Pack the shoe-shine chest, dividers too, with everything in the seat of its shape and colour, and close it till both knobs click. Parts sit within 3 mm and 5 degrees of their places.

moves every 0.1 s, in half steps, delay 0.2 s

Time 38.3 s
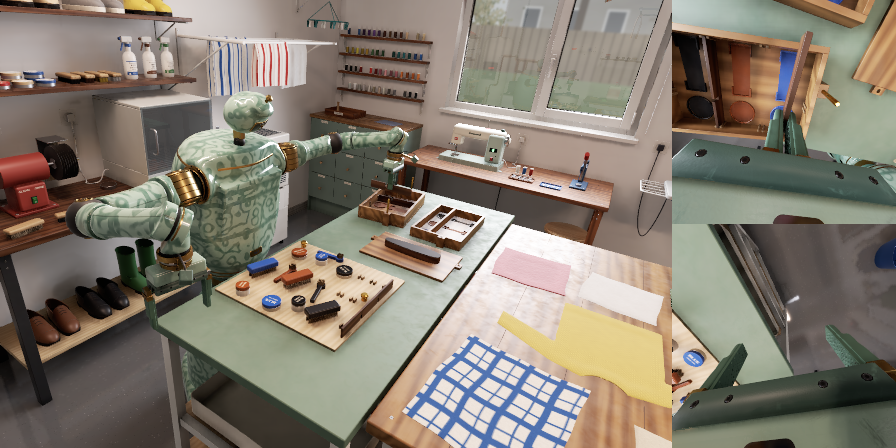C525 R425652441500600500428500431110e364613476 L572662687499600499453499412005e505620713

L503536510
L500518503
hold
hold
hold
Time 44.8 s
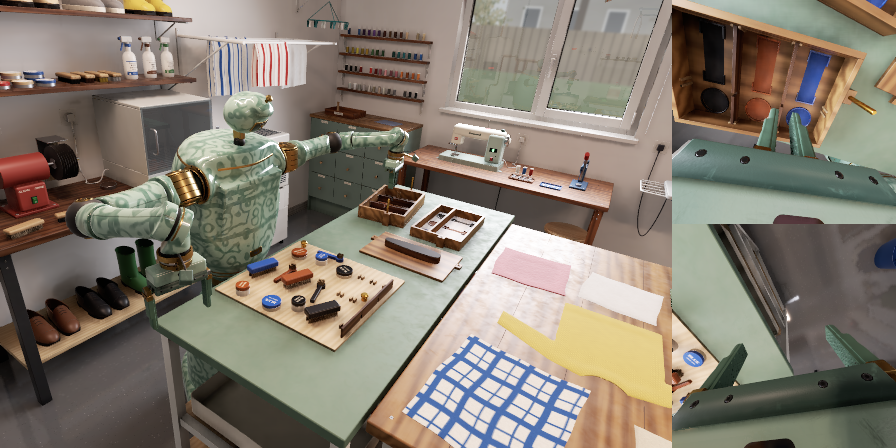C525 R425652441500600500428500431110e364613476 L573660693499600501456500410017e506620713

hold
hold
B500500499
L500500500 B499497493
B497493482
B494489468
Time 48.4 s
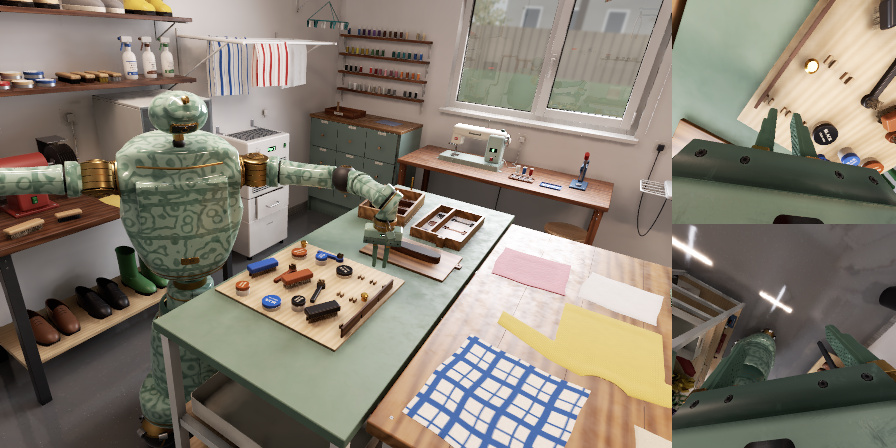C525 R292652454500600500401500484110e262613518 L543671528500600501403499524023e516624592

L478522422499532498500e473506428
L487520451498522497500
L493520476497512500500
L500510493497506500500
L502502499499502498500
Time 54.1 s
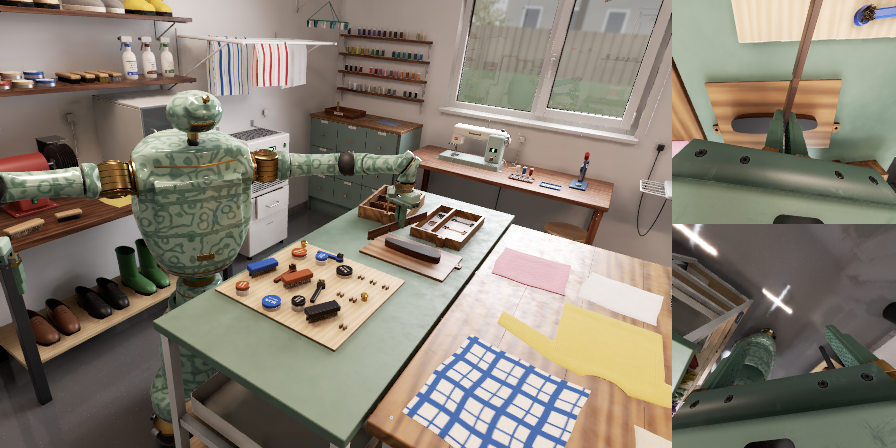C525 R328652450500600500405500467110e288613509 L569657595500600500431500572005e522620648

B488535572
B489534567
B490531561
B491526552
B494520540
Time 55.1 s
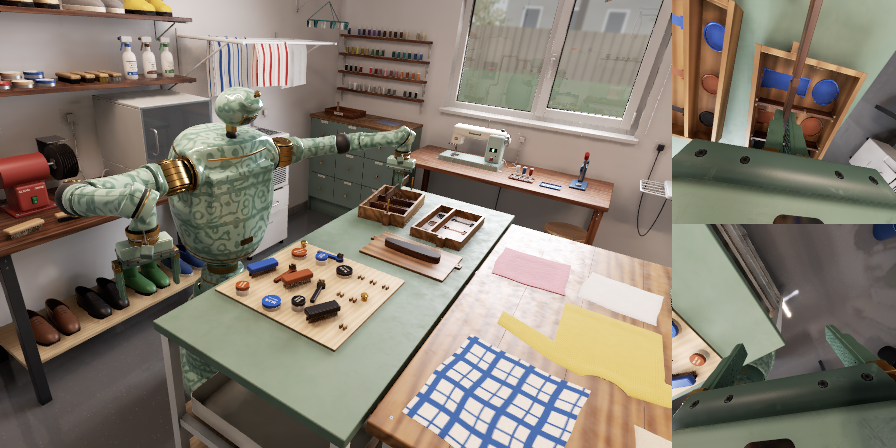C525 R400652463500600500422500437110e343613503 L578658681500600500410500544005e516620714

hold
hold
hold
L497494510
L496492522
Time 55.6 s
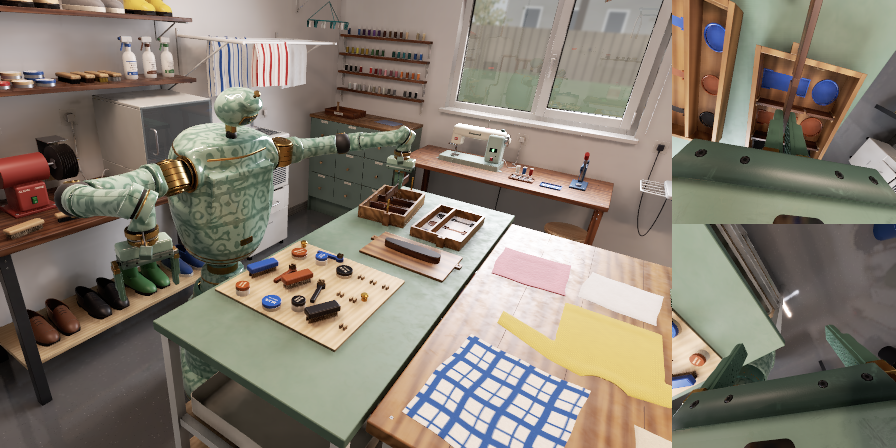C525 R400652462500600500422500437110e343613503 L578657681500600500410500544005e516620714

L492498547
L488508570
L486524587
L485540592
L488554573
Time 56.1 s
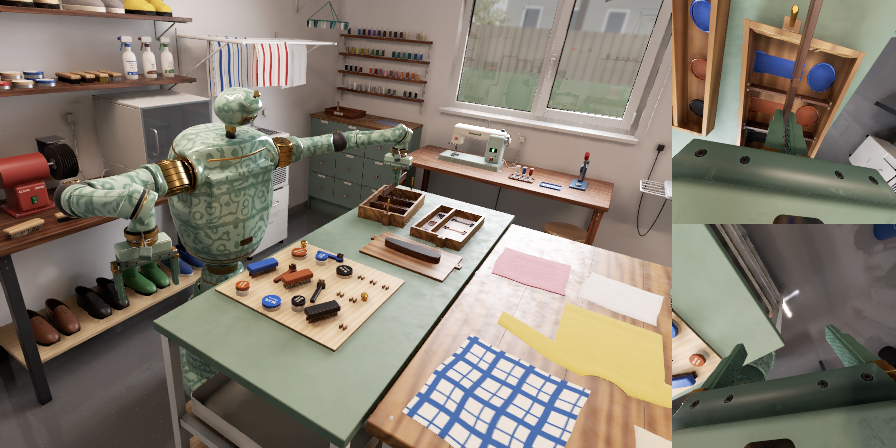C525 R400652462500600500422500437110e342613503 L576659695500600500410500544005e510620721

L493560545
L498550521
L499532508502500499500
L498514501
hold
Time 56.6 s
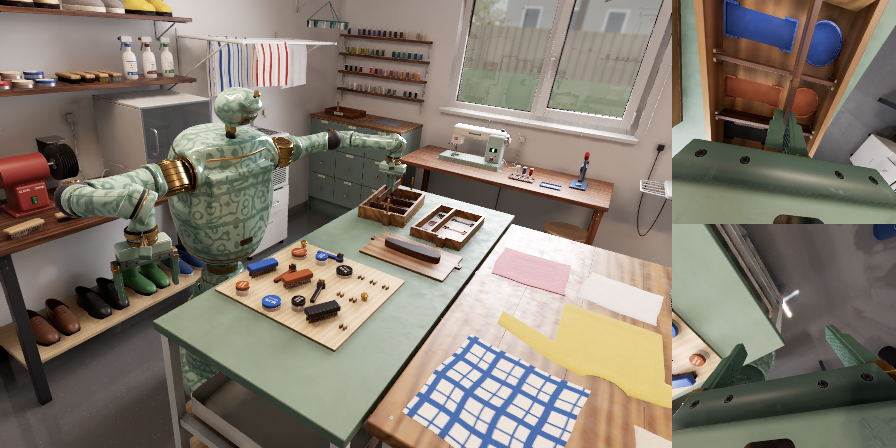C525 R400652462500600500422500437110e342613503 L574673707500600500410500544005e504620726

hold
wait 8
L500500503
hold
hold
hold
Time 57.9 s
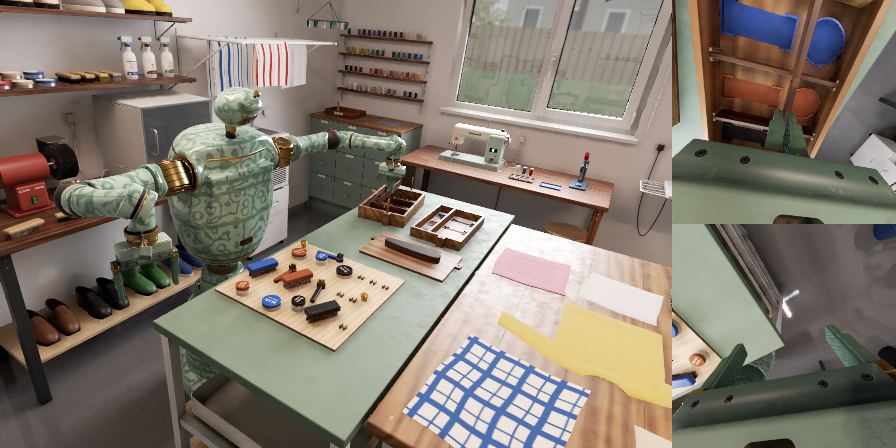C525 R400652462500600500422500437110e343613503 L574673707500600500410500544005e504620726

L500506500497500502500
L500514497
L502514499500500503500
L500510500
L501506502
L502502506
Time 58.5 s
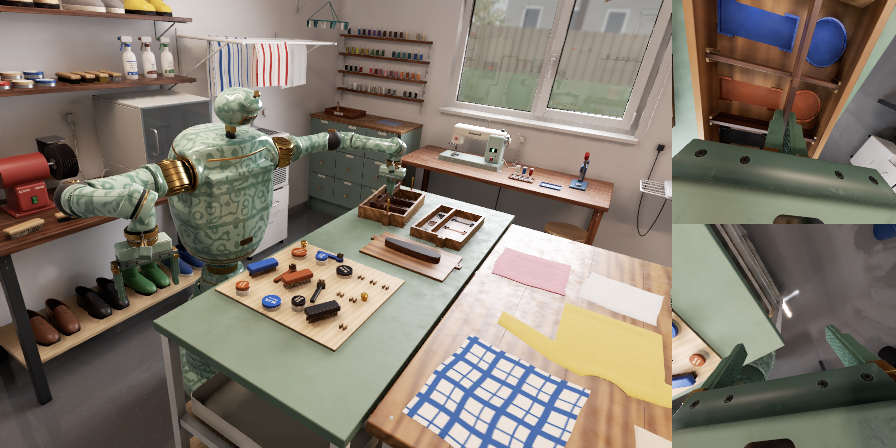C525 R400652462500600500422500437110e343613503 L574676707498600499410499544005e505620726

L501504504
L500508503
L500510503502500499500
L498510501
L498510501502500499500
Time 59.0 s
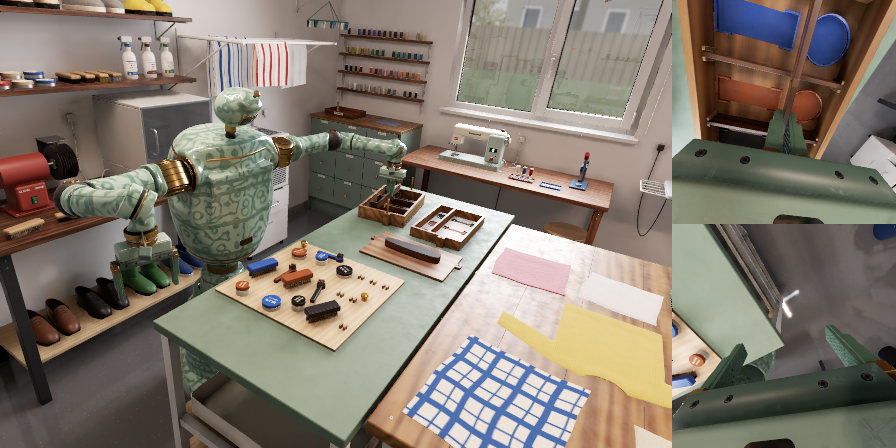C525 R400652462500600500422500437110e342613503 L575678707498600499410499544005e505620725

L501506502
L501506502
L500508503
L500510503
L501508502
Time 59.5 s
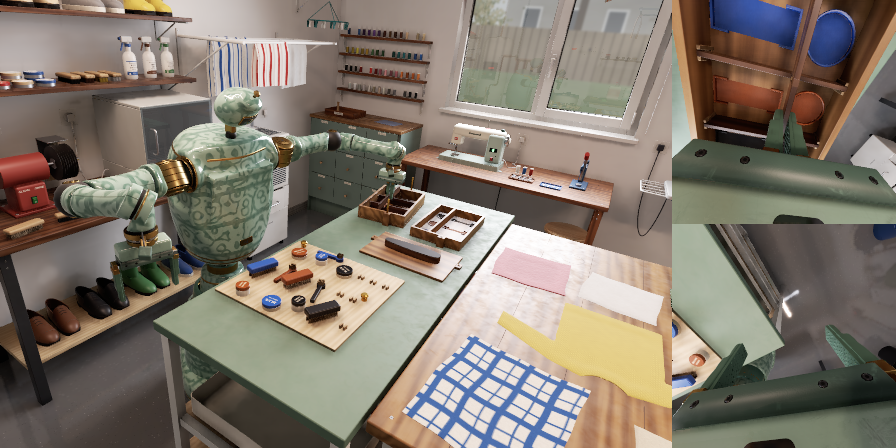C525 R400652462500600500422500437110e343613503 L575680707499600501410499544005e505620726

hold
L500502503
hold
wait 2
L500508503
L500516503
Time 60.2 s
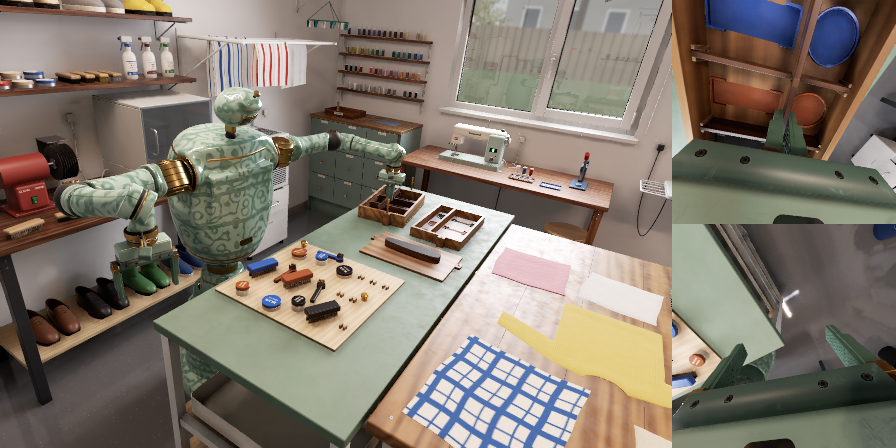C525 R400652462500600500422500437110e343613503 L575682707500600501410499545005e505621726

L501524502
L500526503
L500522503
L500514503
L501508502
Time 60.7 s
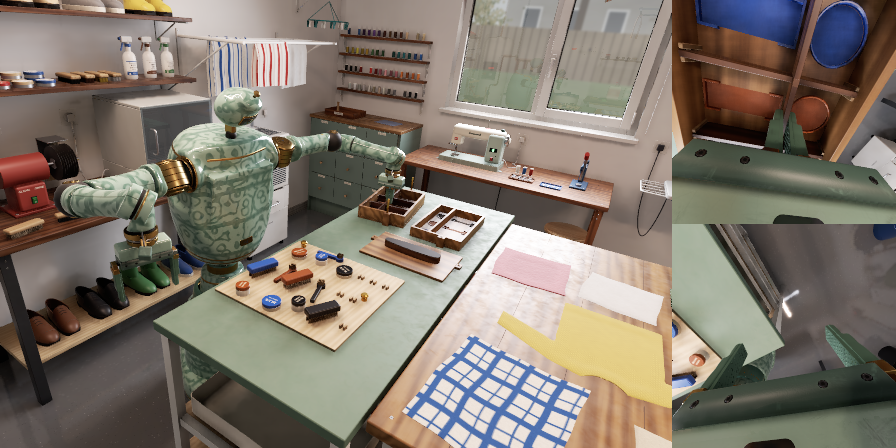C525 R400652462500600500422500437110e343613503 L575686707499600501410499545005e505621725

hold
hold
L498502501500500500512
hold
hold
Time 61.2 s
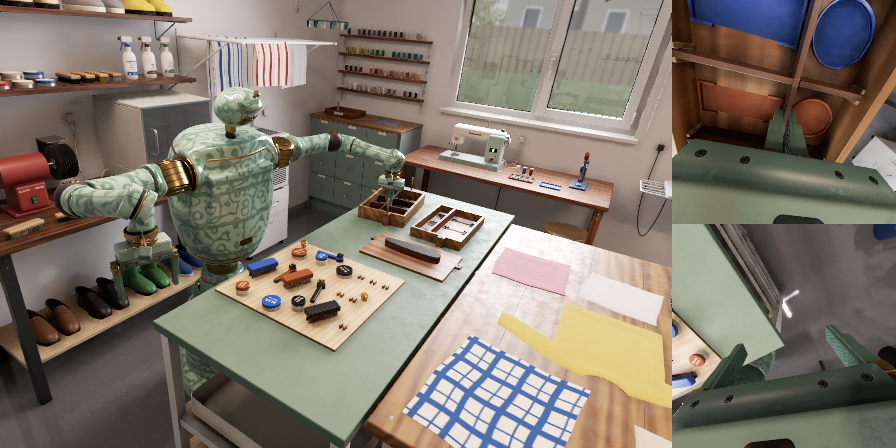C525 R400652462500600500422500437110e343613503 L575688707499600501410499544010e506621725

L500498500
hold
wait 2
L500486500
L500470500
L499444498
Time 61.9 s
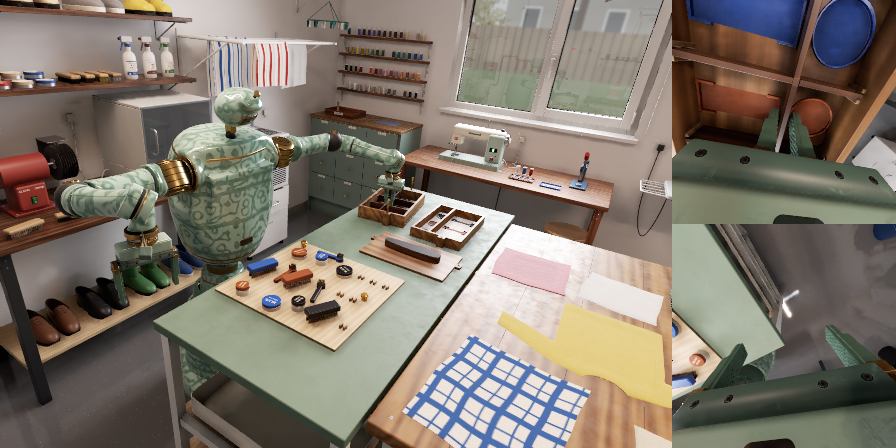C525 R400652462500600500422500437110e343613503 L575688707499600501410499544017e506621725

L497420495
L490408483
L486410466498498501506
L477422437498484501500
L468440410501468502505
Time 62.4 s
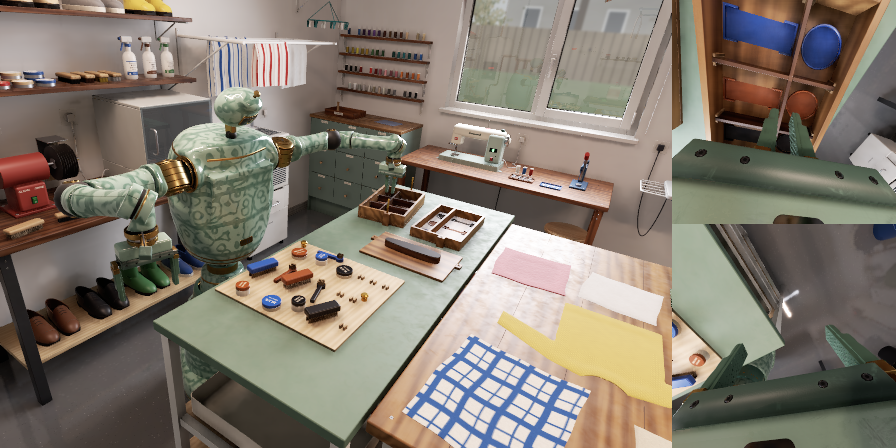C525 R400652462500600500422500437110e343613503 L573669704500600501410500544017e504620726

L459464391501462502500
L457486385500462503504
L455502382500462503500
L455510379498464501505
L455512379498466501500e539504458
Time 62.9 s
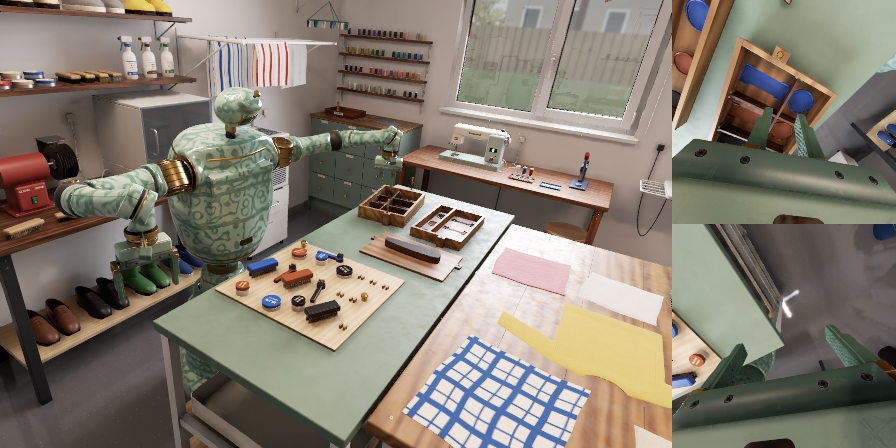C525 R400652462500600500422500437110e343613503 L563658674500600501401500512032e510620721

L455512379498464501505e540500449
L455510379498464501500
L454512381498466501505
L457512381498466501500
L455512379498464501505
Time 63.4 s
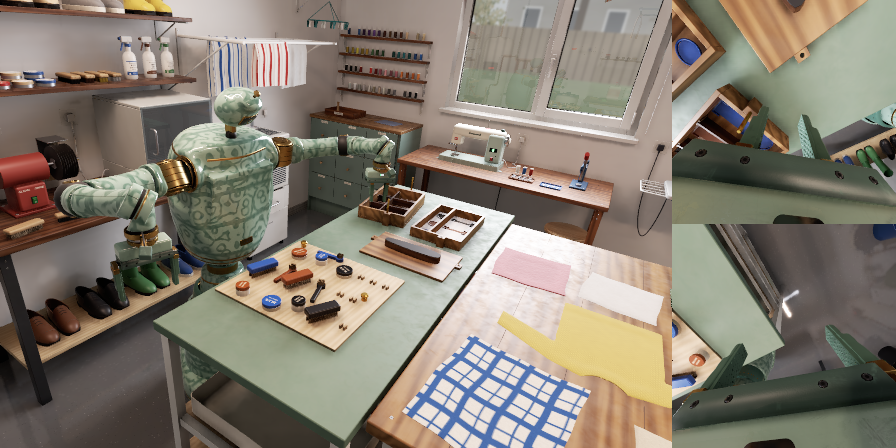C525 R400652462500600500422500437110e343613503 L552661645500600501402500483047e518621710

L455510379498464501500
L457510381498466501505
L457510381498466501500
L455512379498466501504
L455510379497464500500
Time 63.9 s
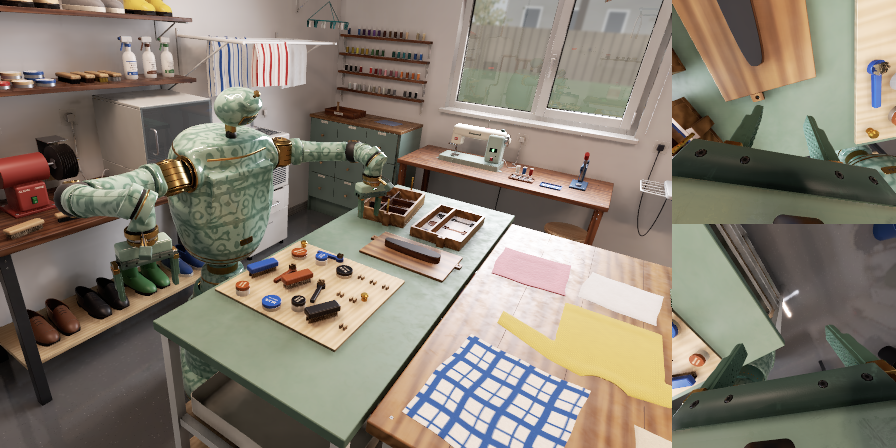C525 R400652462500600500422500437110e343613503 L541664612500600501413500451057e529621686

L455510379497464500505
L455510382497466500500
L455512382497466500505
L458514383498466501500
L460518386498468501503
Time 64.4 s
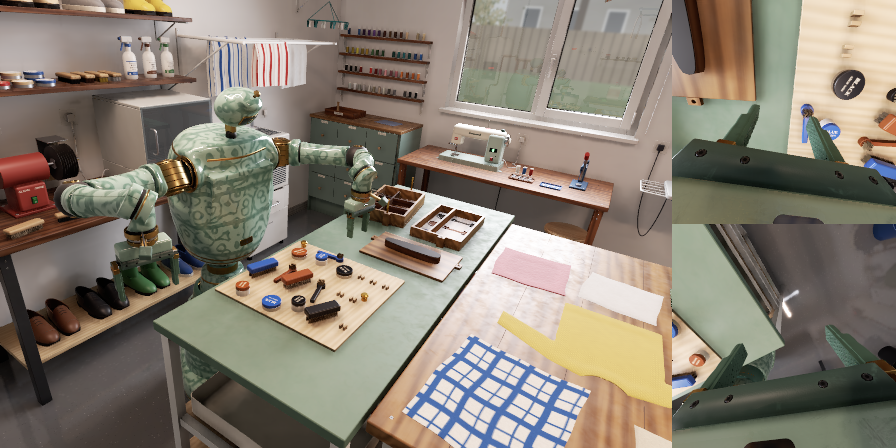C525 R400652462500600500422500437110e343613503 L528668577500600501436501423071e529617649

L466534404497472500500
L474548430497478500500e469532436
L486544460497486500500e480534462
L494534485
L498518497
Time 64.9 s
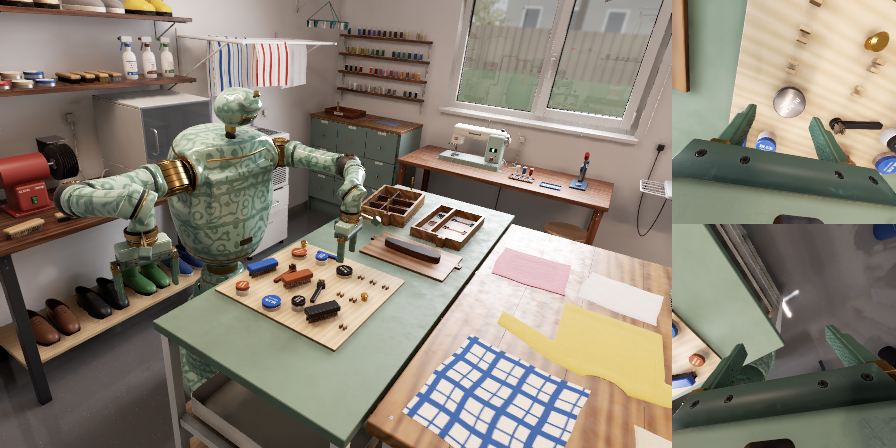C525 R400652462500600500422500437110e343613503 L520676555499600501455501411074e521620628

hold
hold
L501500502
hold
hold
hold
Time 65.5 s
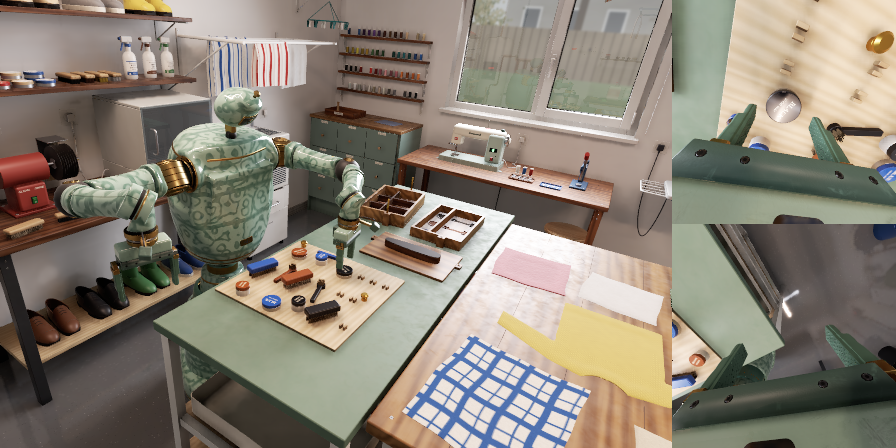C525 R400652462500600500422500437110e342613503 L519679554500600500456500410074e520623627

L500510500
L501522502
L501534502
L500538500
L498532501
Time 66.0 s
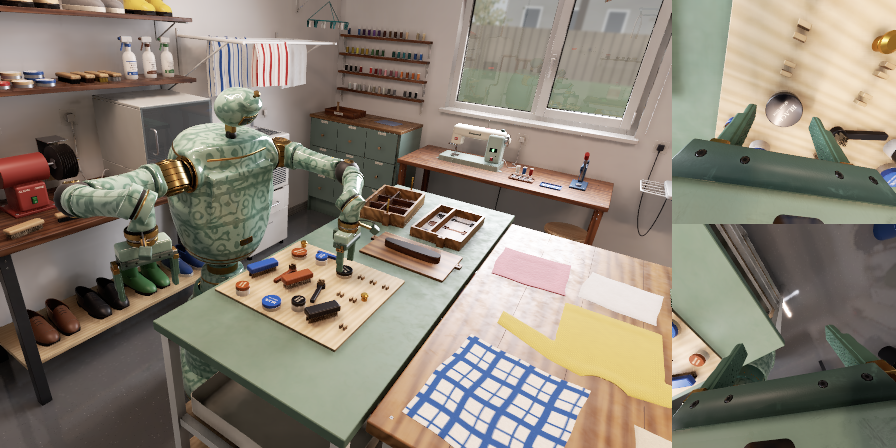C525 R400652462500600500422500437110e343613503 L520684554500600500456500410074e520626627

L498520501
L498510501
hold
hold
L500498500500500497472
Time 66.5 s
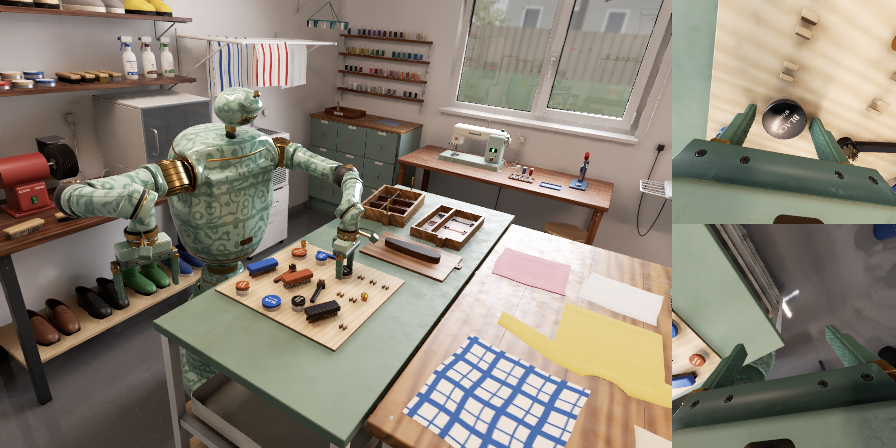C525 R400652462500600500422500437110e343613503 L520689554500600500456500410074e519629627

hold
L498500501500500500500
hold
hold
hold
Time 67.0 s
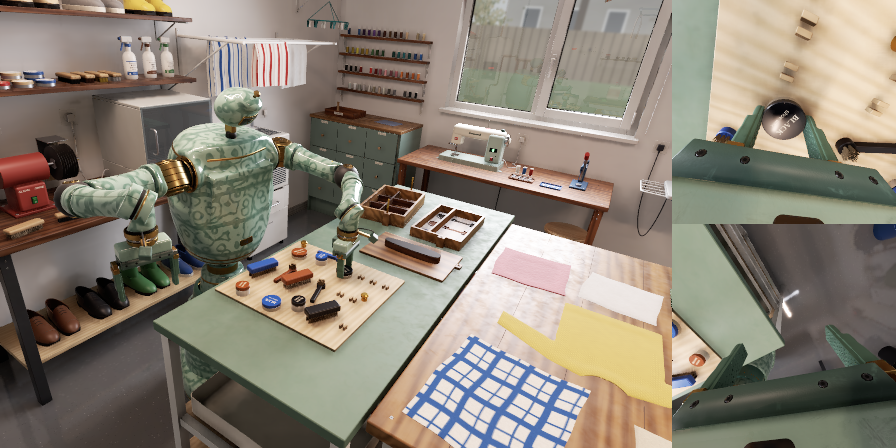C525 R400652462500600500422500437110e343613503 L520689554500600500456500410054e519629626

L501486502500500500490
L502470506
L507448524
L513440549
L526450585
L536470612
